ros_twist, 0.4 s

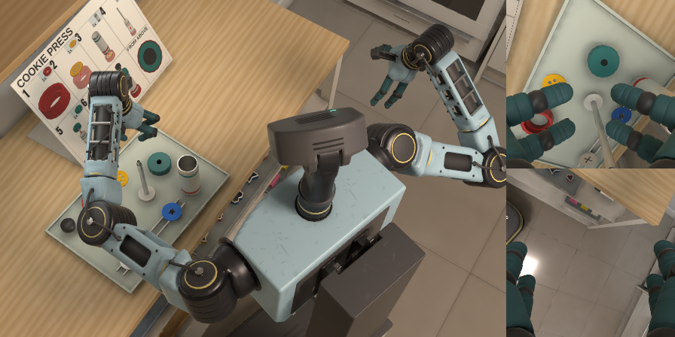R 255 -446 258, 41 1 -91, 66 -70 29, 112, tips 19 -66 131, 19 66 131, -19 66 131, -19 -66 131. L 561 78 162, -3 -14 -99, -71 -70 12, 28, tips 19 23 109, 19 -21 110, -19 -21 110, -19 21 110. Base. Camera -287 457 1584, 36 -33 -87, -65 -76 1

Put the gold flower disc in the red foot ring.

right_twist: {linear: {x: 0.000, y: 0.000, z: 0.000}, angular: {x: 0.00, y: 0.00, z: 0.00}}
right_gripper: {position: 0.112}
right_thumb: {thumb_x: 0.000, thumb_y: 0.000, thumb_z: 0.000}
right_index: {index_x: 0.000, index_y: 0.000, index_z: 0.000}
right_middle: {middle_x: 0.000, middle_y: 0.000, middle_z: 0.000}
right_ring: {ring_x: 0.000, ring_y: 0.000, ring_z: 0.000}
left_twist: {linear: {x: 0.029, y: 0.103, z: -0.179}, angular: {x: 0.14, y: -0.03, z: 0.16}}
left_gripper: {position: 0.036}
left_thumb: {thumb_x: 0.000, thumb_y: 0.007, thumb_z: 0.003}
left_index: {index_x: 0.000, index_y: -0.010, index_z: 0.002}
left_middle: {middle_x: 0.000, middle_y: -0.010, middle_z: 0.002}
left_ring: {ring_x: 0.000, ring_y: 0.010, ring_z: 0.002}
cmd_vel: {linear: {x: 0.000, y: 0.000}, angular: {z: 0.000}}
